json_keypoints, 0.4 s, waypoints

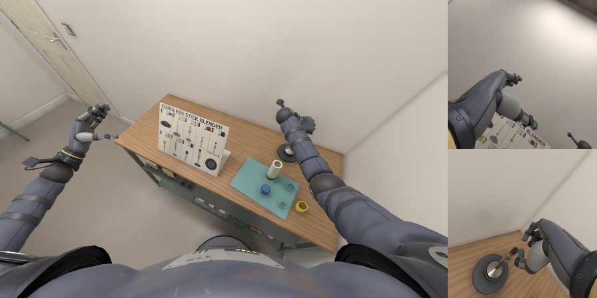R 649 -401 215, 14 -27 -95, 16 -94 29, 10, tips 17 29 107, 18 65 108, 6 43 74, -10 40 66, -21 39 60. L 502 385 436, 43 -90 6, -80 -41 -43, 96, tips 15 12 123, 21 -106 124, 4 -106 125, -13 -107 122, -28 -104 102. Camera 122 0 809, 57 0 -82, -1 -100 0
{"right": {"points": [632.2, -368.8, 329.6, 646.4, -387.4, 210.9, 651.2, -415.4, 219.6], "thumb": [17.5, 29.3, 106.6], "index": [18.0, 64.7, 108.0], "middle": [6.3, 43.4, 74.1], "ring": [-9.6, 40.4, 65.7], "little": [-21.0, 39.1, 59.6]}, "left": {"points": [449.7, 493.2, 428.8, 455.1, 361.2, 410.9, 548.3, 409.3, 460.5], "thumb": [15.0, 12.0, 123.1], "index": [21.1, -105.6, 124.2], "middle": [4.0, -106.2, 125.3], "ring": [-12.6, -106.9, 121.5], "little": [-28.1, -104.4, 102.2]}}

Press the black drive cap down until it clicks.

{"right": {"points": [632.5, -367.7, 326.4, 646.7, -387.0, 207.9, 651.5, -415.0, 216.7], "thumb": [17.8, 28.7, 106.6], "index": [17.6, 64.1, 108.0], "middle": [6.3, 43.6, 73.6], "ring": [-9.6, 40.2, 65.2], "little": [-20.7, 39.1, 59.9]}}
